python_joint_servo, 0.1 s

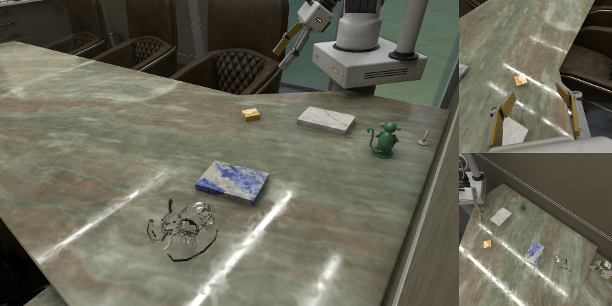R joints -52 10 144 -79 34 -55, 363 185 177, 59 -14 -79, -8 -99 12, 100. Camera 601 1060 450, -4 -82 -57, -99 11 -8
arm.servo_j([-0.900, 0.180, 2.518, -1.379, 0.600, -0.957])
arm.gripper.move(0.100)

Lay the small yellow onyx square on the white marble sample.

arm.servo_j([-0.840, 0.333, 2.518, -1.812, 0.662, -0.599])
